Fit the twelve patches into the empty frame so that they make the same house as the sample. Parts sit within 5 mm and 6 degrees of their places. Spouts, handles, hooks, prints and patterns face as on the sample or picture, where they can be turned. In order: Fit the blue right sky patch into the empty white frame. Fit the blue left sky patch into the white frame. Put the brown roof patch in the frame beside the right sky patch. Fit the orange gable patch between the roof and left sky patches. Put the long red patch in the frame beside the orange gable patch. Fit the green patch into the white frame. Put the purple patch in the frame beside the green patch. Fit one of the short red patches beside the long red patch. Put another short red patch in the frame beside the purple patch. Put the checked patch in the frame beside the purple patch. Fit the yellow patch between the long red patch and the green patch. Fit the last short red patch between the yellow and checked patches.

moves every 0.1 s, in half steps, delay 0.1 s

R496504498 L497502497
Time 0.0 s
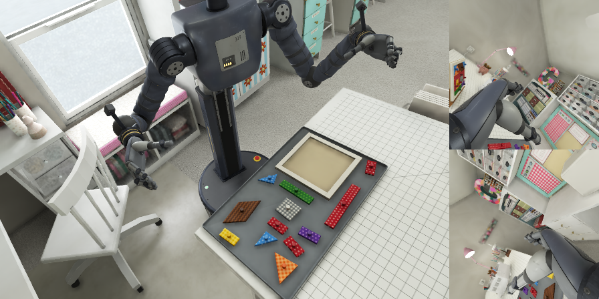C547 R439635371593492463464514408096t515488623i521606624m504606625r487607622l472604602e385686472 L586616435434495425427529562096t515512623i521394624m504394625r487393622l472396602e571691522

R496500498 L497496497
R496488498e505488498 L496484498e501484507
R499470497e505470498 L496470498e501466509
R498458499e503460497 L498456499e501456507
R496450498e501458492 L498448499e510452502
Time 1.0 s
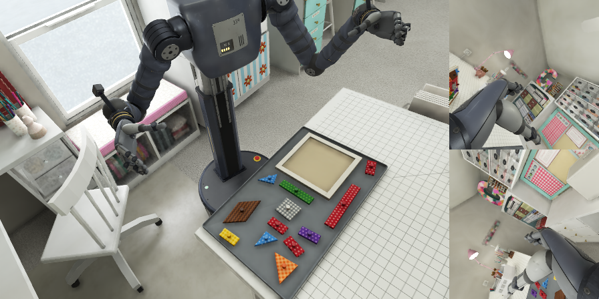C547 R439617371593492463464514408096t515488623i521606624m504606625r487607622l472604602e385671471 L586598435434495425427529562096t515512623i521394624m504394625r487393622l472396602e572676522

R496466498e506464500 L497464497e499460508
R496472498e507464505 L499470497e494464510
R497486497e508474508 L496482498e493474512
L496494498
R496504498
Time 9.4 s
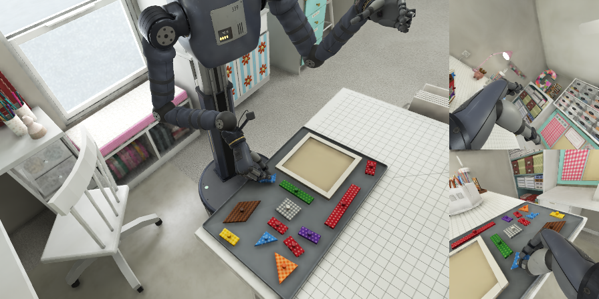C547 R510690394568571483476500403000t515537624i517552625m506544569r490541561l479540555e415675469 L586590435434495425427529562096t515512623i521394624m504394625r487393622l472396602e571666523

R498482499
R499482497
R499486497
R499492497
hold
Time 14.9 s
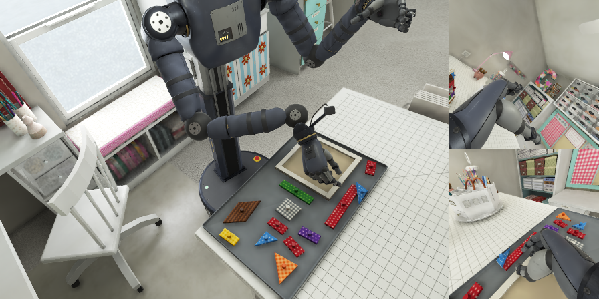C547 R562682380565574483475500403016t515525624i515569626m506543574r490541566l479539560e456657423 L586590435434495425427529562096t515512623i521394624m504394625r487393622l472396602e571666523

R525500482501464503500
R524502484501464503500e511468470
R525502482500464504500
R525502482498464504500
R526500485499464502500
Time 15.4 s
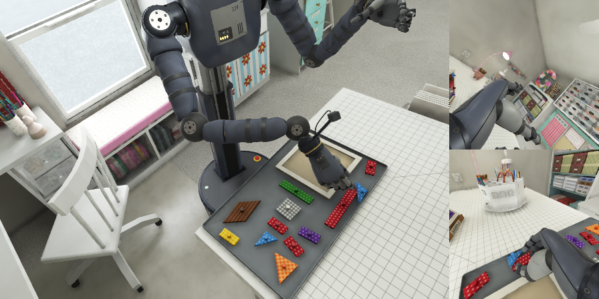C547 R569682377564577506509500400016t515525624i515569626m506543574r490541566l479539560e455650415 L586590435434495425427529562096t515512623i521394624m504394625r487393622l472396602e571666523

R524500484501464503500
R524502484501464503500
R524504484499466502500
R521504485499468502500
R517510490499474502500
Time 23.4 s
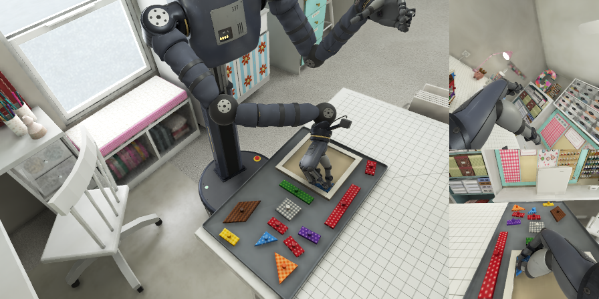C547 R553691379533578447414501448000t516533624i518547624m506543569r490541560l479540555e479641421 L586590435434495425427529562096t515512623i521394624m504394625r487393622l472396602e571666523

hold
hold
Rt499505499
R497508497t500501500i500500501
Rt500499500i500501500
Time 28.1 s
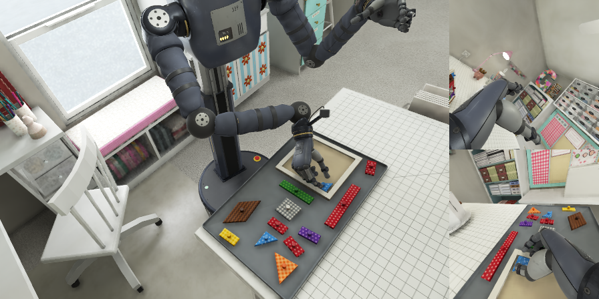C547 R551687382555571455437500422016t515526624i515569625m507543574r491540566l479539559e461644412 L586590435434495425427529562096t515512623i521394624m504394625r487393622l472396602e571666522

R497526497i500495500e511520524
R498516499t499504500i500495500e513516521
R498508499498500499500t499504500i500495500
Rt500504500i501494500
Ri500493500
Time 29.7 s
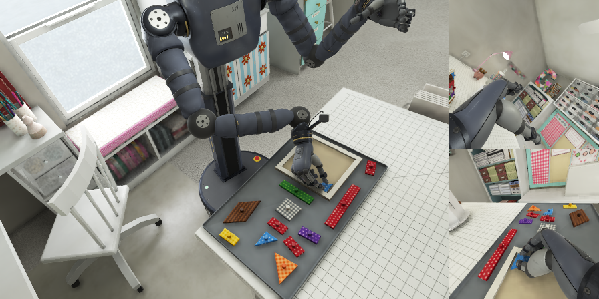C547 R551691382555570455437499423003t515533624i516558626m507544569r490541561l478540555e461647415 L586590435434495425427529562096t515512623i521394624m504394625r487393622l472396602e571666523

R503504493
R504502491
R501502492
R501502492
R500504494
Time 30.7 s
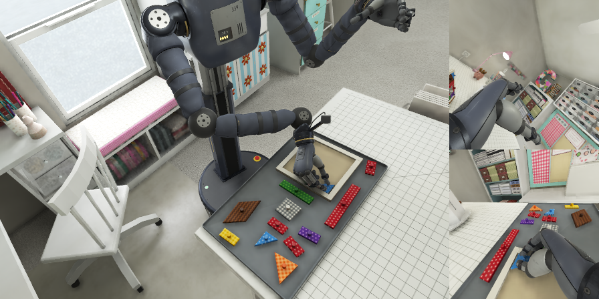C547 R552691380555570455437500422002t515533624i516556626m507544569r490541561l478540555e462647415 L586590435434495425427529562096t515512623i521394624m504394625r487393622l472396602e571666523

R501502498
R503502497
R502502494
R500504494
R500506496
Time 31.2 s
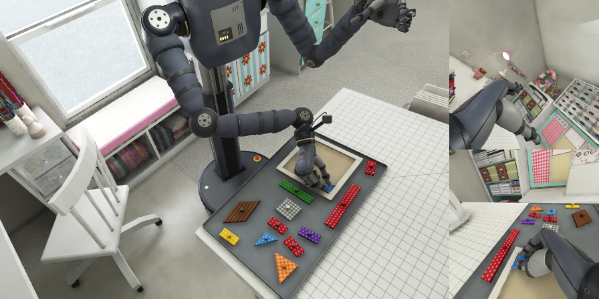C547 R553691380555570455437499422001t515534624i516556625m507544569r490541561l478540555e463647415 L586590435434495425427529562096t515512623i521394624m504394625r487393622l472396602e571666522

hold
hold
hold
R496508498502496501500
R496508498500494500500
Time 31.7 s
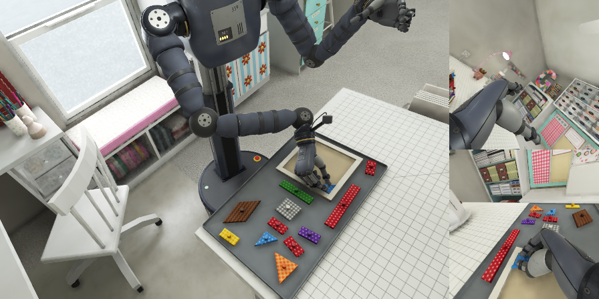C547 R553691380555570455437499422001t514534624i516556625m507544569r490541561l478540555e463647415 L586590435434495425427529562096t515512623i521394624m504394625r487393622l472396602e571666523

R496508498500496500500
hold
R498506499
hold
Rt500504499i500498499r500500499
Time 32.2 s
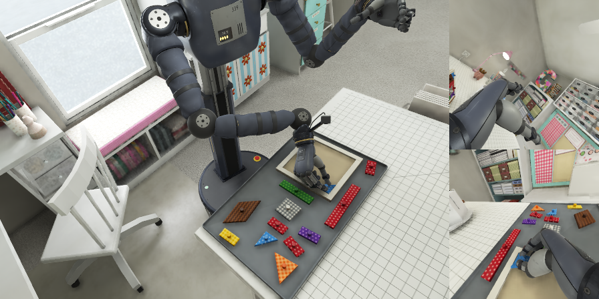C547 R553691380556570456439499421001t515534624i516556625m507544569r490541561l478540555e461647414 L586590435434495425427529562096t515512623i521394624m504394625r487393622l472396602e571666523

Rt500501500i500499500r500500499
Rt500499500i500501500r500500501
Rt500498500i500502500r500500501
Rt500496500i500504500
Rt500495500i499505500
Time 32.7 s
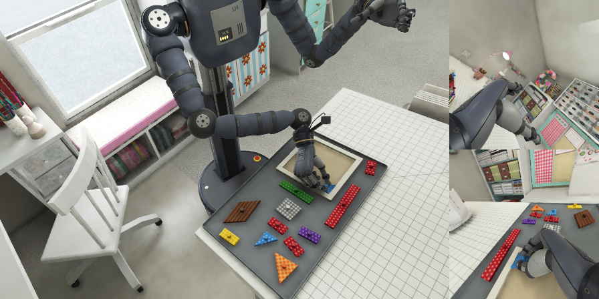C547 R553691380556570456439499421003t515532624i517557625m507544569r490541562l478540555e461647414 L586590435434495425427529562096t515512623i521394624m504394625r487393622l472396602e571666523

Rt500493500i498513500m500500502r500500502l500500501
Rt500495500i498514500l500500502
Ri498514500m500500502r500500502
Ri498511501m500500502r500500502l500500502
Ri498510501m500500502r500500502
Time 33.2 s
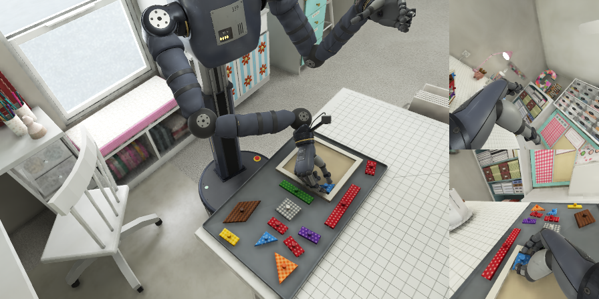C547 R553691380556570457439499421015t515525624i515567624m507544571r490541564l478540557e462647415 L586590435434495425427529562096t515512623i521394624m504394625r487393622l472396602e571666523

Rm500500502
Rm499500502r500500501l501499501
Ri499507501
R495502496i499506502m500500501
R495498496
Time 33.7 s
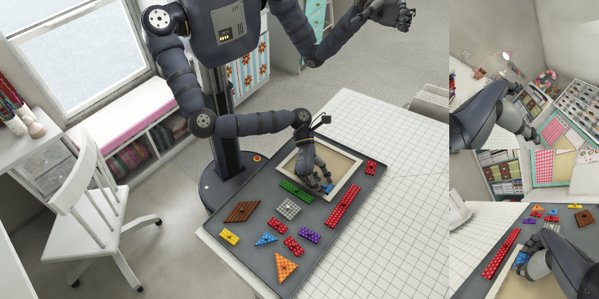C547 R553691380556570457439499421017t515525624i515570624m506543574r490541566l479540559e462647415 L586590435434495425427529562096t515512623i521394624m504394625r487393622l472396602e571666523

R496494494
R498480495i499502501
R497466497500496500500i500496499
R487462490503488503500i501494499
R477468482505478504500i501494499e466474466
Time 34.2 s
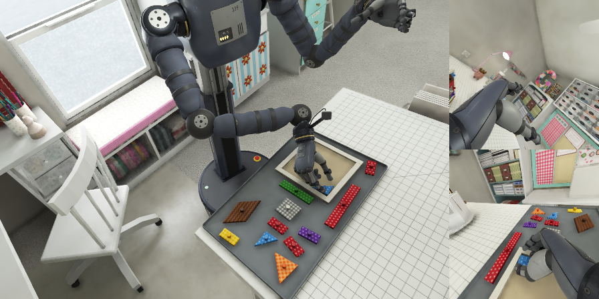C547 R553686380557571458441499419018t515525624i514573626m507543574r490541566l479539559e461646413 L586590435434495425427529562096t515512623i521394624m504394625r487393622l472396602e571666522

R470480474506470507500
R467492471505464509500
R467498471505464509500
R468500473504464510500
R468500473502464510500e453466474
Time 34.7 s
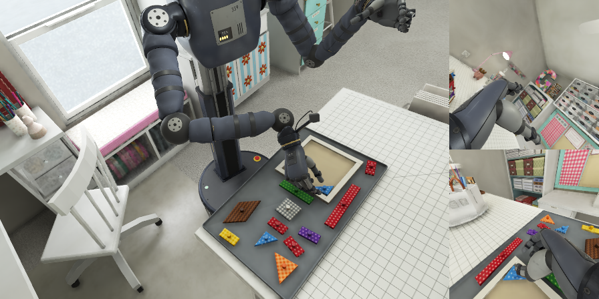C547 R545682374560577479467500406016t515525624i515569625m507543574r490541566l479539559e445639403 L586590435434495425427529562096t515512623i521394624m504394625r487393622l472396602e571666523

R469500472502464510500
R469502472502464510500
R469502472502464510500
R469502472500464511500
R469500470500464511500
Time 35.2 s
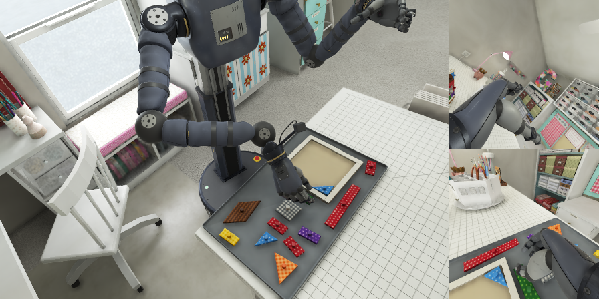C547 R537681367556583500501500400016t515525624i515569625m507543574r490541566l479539559e430630398 L586590435434495425427529562096t515512623i521394624m504394625r487393622l472396602e571666523

R469502472500464511500
R469502472498464510500e485456485
R470502474497464512500
R470500474497464512500
R470502474496462509500
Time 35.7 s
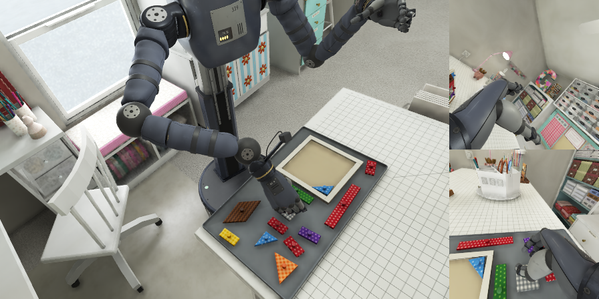C547 R529682361544588516534500406016t515525624i515569625m507543574r490541566l479539559e422619394 L586590435434495425427529562096t515512623i521394624m504394625r487393622l472396602e571666523

R470502472496462509500
R470502472494464508500
R470502474494464508500
R470502474494464510500
R470500474492464508500
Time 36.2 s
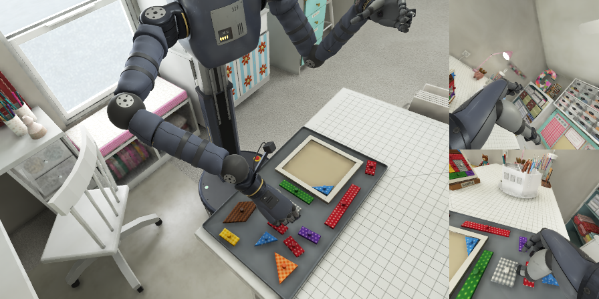C547 R520682354530593524563500422016t515525624i515569625m507543574r490541566l479539559e420610392 L586590435434495425427529562096t515512623i521394624m504394625r487393622l472396602e571666523

R471502475492462508500
R471504475492462508500
R471504477491462505500
R469504476491462505500
R470502474489464506500
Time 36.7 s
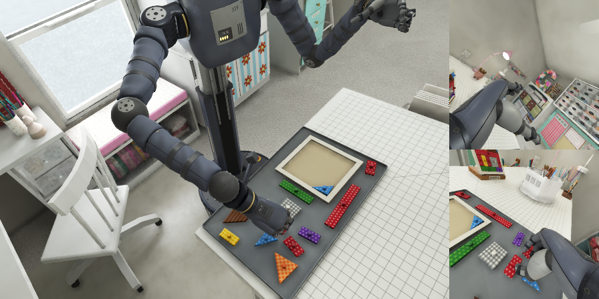C547 R512681348515596524586499448016t515525624i515569625m507543574r490541566l479539559e421614393 L586590435434495425427529562096t515512623i521394624m504394625r487393622l472396602e571666523

R471502475490464504500
R473506478490464504500
R474512478490468502500
R479518483493474501500
R482526486495482502500
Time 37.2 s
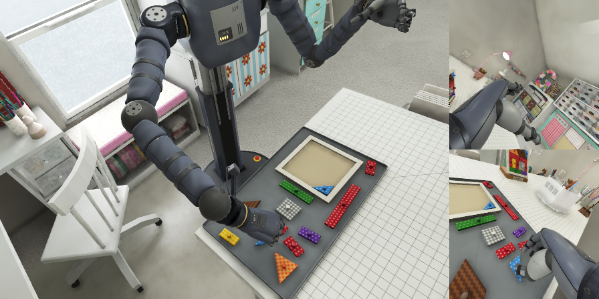C547 R505683342505598518597499478016t515525624i515569625m507543574r490541566l479539559e426617393 L586590435434495425427529562096t515512623i521394624m504394625r487393622l472396602e571666523

R490528492497490501500
R496526494
R499516497
hold
R497504497
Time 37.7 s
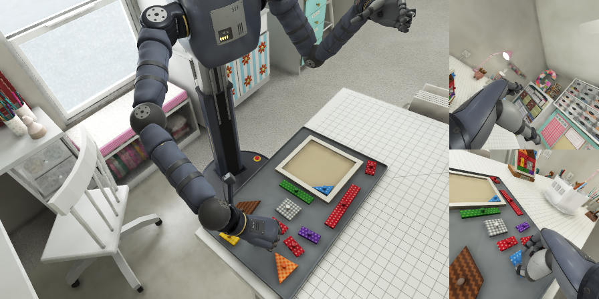C547 R503688341503598517599499484016t515525624i515569625m507543574r490541566l479539559e431620394 L586590435434495425427529562096t515512623i521394624m504394625r487393622l472396602e571666523

hold
R499506497t500503500i500496500
R501514498497500501500t500504500i500495500
R503524499t500504500i500495500e509498499
R503522499t500504500i500495500
R500516496t500504500i500495500
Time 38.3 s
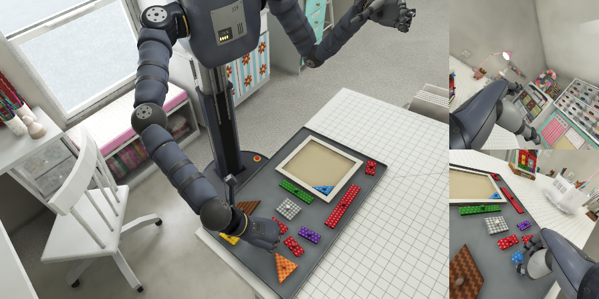C547 R504691342503599516599500484010t515529624i515564626m507543574r490541566l479539559e431621394 L586590435434495425427529562096t515512623i521394624m504394625r487393622l472396602e571666523

Rt500504500i501495500
Rt500504500i501494500
Rt500505500i501495500
R499506497t500505500i500499500
Rt500503500
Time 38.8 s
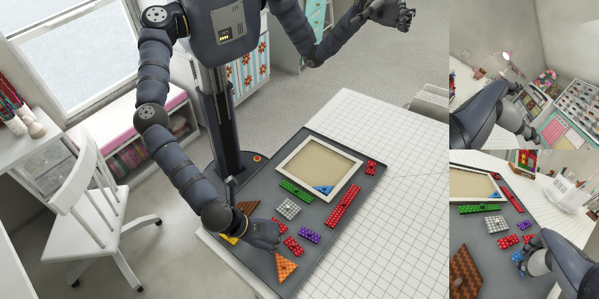C547 R504692341503599516599500484002t515534625i516558626m507543574r490541566l479539559e432621394 L586590435434495425427529562096t515512623i521394624m504394625r487393622l472396602e571666523

Rt500504498i501494498m500500499r500500499
Ri501493498m500500497r500500497l500500498
Rt500504498i501492498
Rm500500497r500500497l500500497
Ri501495499m500500497r500501498
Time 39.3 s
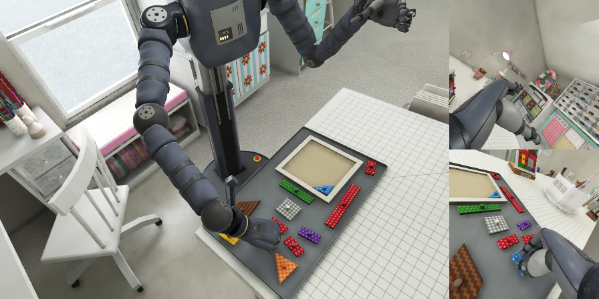C547 R504691341503599516599500484000t515535624i516555625m507543571r490540563l478540557e432621394 L586590435434495425427529562096t515512623i521394624m504394625r487393622l472396602e571666523

Rr500501498
hold
R497504497
R496490498
R498472499500502500500
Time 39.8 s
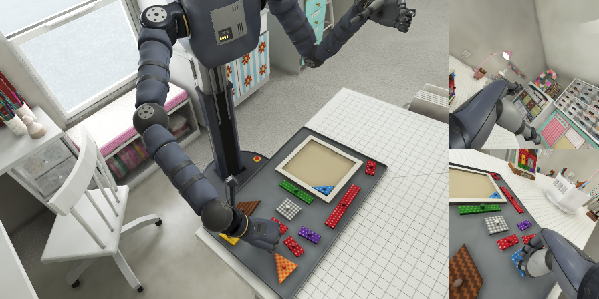C547 R504691341503599516599500484000t515535624i517554626m507543569r490541561l478539556e432621394 L586590435434495425427529562096t515512623i521394624m504394625r487393622l472396602e571666523

R510454506500508500500
R523450518500516500500
R536464533500526500500
R548484542500534500500t502504500i500497499l501501499
R554496547500536500500e499464493
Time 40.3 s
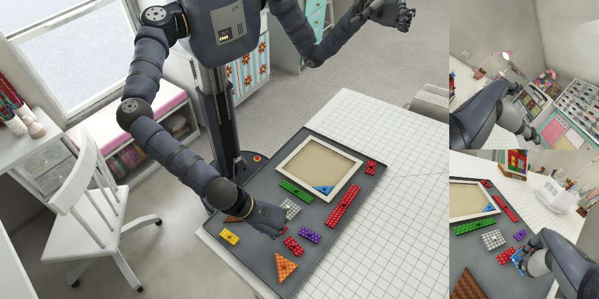C547 R510681347505599515595500469000t515535624i517554626m507543569r490541561l478540556e424615392 L586590435434495425427529562096t515512623i521394624m504394625r487393622l472396602e571666523

R554500547501538498500e515456489
R553502548501538498500
R553504548503538499500
R553502548503538499500
R554502547500538500500
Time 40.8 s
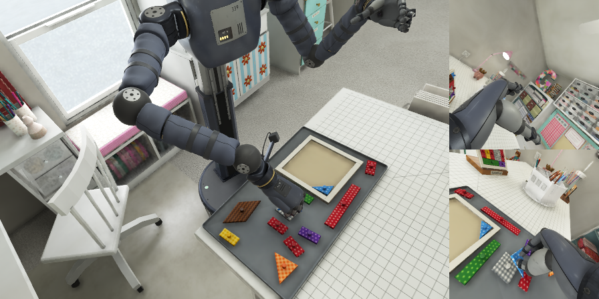C547 R525680360510599513579500439000t516535625i516555626m507543569r490541561l479540555e426606390 L586590435434495425427529562096t515512623i521394624m504394625r487393622l472396602e571666523

R553502544500540500500
R555500545500540500500
R554500547500538500500
R554500547499538497500e580516510
R553504548501538498500
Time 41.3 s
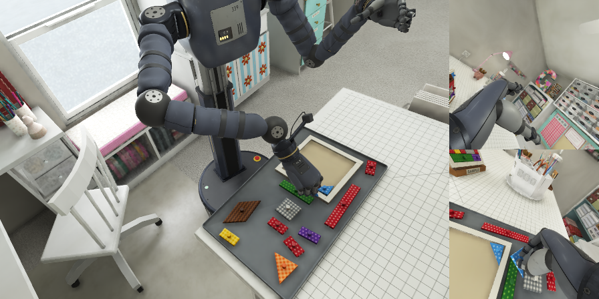C547 R541680373513599508553500415000t516535625i516555626m507543569r490541561l479540555e439609391 L586590435434495425427529562096t515512623i521394624m504394625r487393622l472396602e571666523

R553502548500538500500
R552502548500538500500
R553502548500538500500e601514534
R553502548500538500500e606512542
R553502548500538500500e605512550
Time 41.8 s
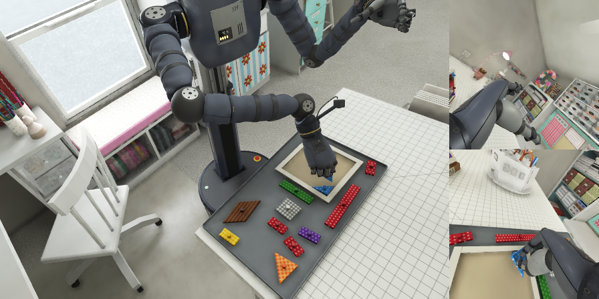C547 R556680387516599503520500402000t516535625i516555626m507543569r490541561l479540555e460613396 L586590435434495425427529562096t515512623i521394624m504394625r487393622l472396602e571666523

R553504548500538500500
R553504548500536500500e601526570
R548510546500534500500e593532578
R541518541500530500500e585528581
R528532527500522500500t500504499
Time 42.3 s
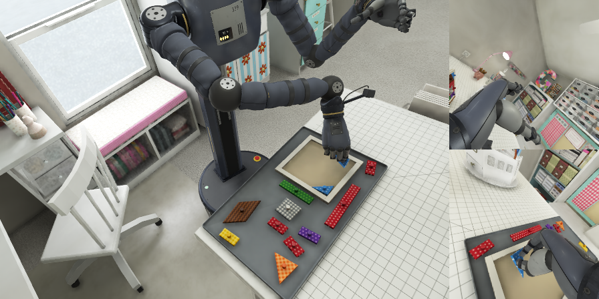C547 R570681399516599498486500401000t516535625i516555626m507543569r490541561l479540555e483619410 L586590435434495425427529562096t515512623i521394624m504394625r487393622l472396602e571666523

R514542514500512500500
R502540505
R498528499
R494516498
hold
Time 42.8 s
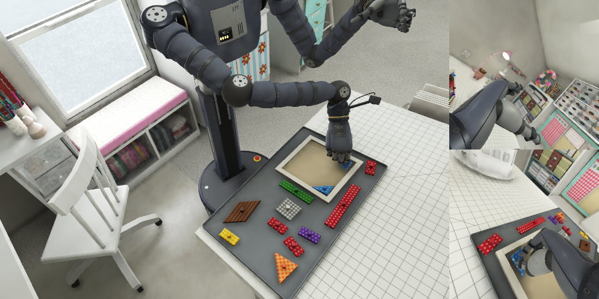C547 R574690402516599496478500402000t515535624i516555626m507543569r490541561l479540555e491624420 L586590435434495425427529562096t515512623i521394624m504394625r487393622l472396602e571666523

hold
R498502499
hold
R498502499
R504502500500504500500
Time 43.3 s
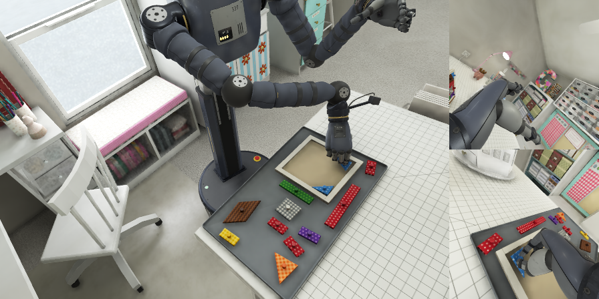C547 R574690402516599496478500402000t515536624i516555626m507543569r490541561l479540555e491625420 L586590435434495425427529562096t515512623i521394624m504394625r487393622l472396602e571666523

R510502502500506500500
R514502502500506500500
R513502501500506500500
R509502499500506500500
R506502500500504500500
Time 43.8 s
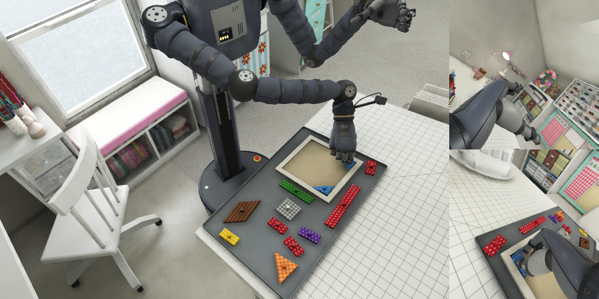C547 R577690403515599496473500404000t515536624i516555626m507543569r490541561l479540555e495624425 L586590435434495425427529562096t515512623i521394624m504394625r487393622l472396602e571666523

R502504501
R498506499
hold
hold
Rt501503499i500497499
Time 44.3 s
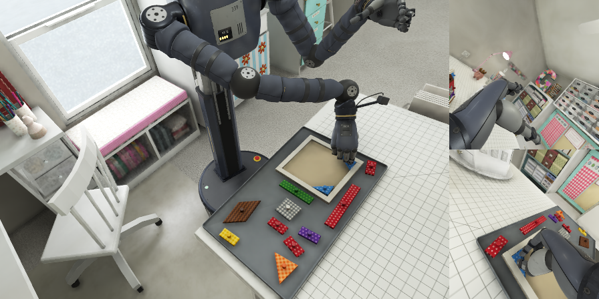C547 R578690403515599495472500404000t515536624i516555626m507543569r490541561l479540555e497624428 L586590435434495425427529562096t515512623i521394624m504394625r487393622l472396602e571666523

Rt500501500i500499500
Rt500499500i500501500
Rt500498500i500502500
Rt500496500i500504500
Rt500495500i499505500
